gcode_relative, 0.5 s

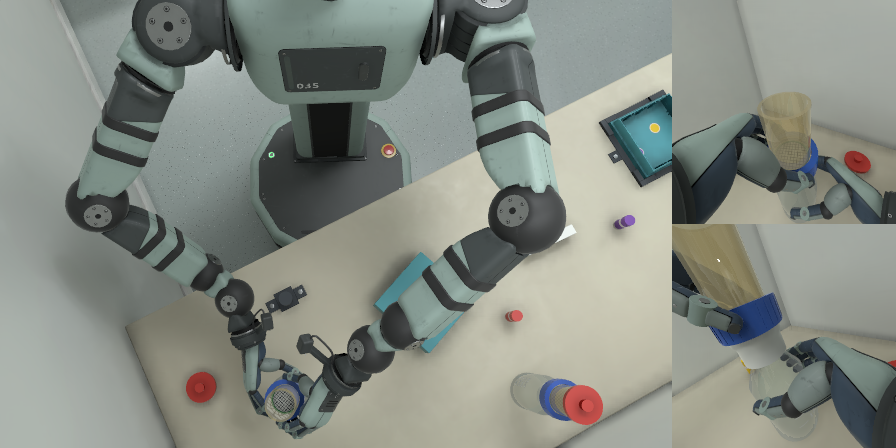R 601 -99 862, 51 79 -35, 84 -54 -1, 63, tips 14 2 104, 17 77 105, 3 78 105, -10 77 102. L 602 -96 954, -9 -64 -76, -99 15 -1, 58, tips 15 -4 105, 17 -74 105, 3 -75 105, -11 -70 102. Base. Camera 512 -16 1906, -21 1 -98, 4 100 1

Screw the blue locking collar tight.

T1 G91 G1 X0.8 Y0.1 Z-0.5 A-0.2 B-0.1 C-0.8 S47.6
T1 M100 (thumb) -0.6 1.9 -0.9
T1 M100 (index) -0.9 -1.0 0.0
T1 M100 (ring) -0.5 -1.1 0.7
T2 G91 G1 X1.0 Y-0.1 Z-1.4 A0.4 B-0.2 C-3.4 S42.7
T2 M100 (thumb) -1.7 0.4 -0.8
T2 M100 (index) -0.4 1.9 -0.8
T2 M100 (ring) 1.5 1.4 -0.6
